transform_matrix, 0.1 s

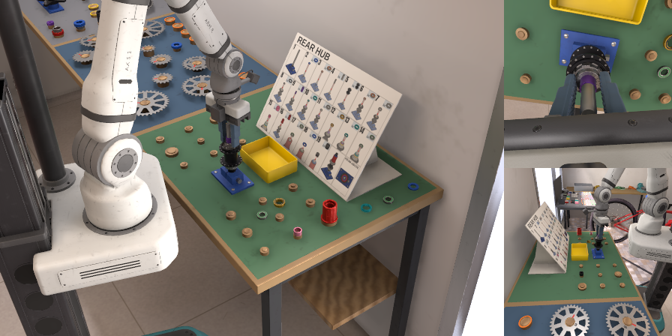R 356 184 133, 0 0 -100, 53 -85 0, 28. Camera 106 -1068 1023, 19 77 -61, 97 -26 -3
matrix: 0.846 0.534 0.001 0.356 0.534 -0.846 -0.001 0.184 0.000 0.001 -1.000 0.133; gripper: 0.028

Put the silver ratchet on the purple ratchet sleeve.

matrix: 0.846 0.534 0.000 0.356 0.534 -0.846 -0.001 0.184 0.000 0.001 -1.000 0.132; gripper: 0.043
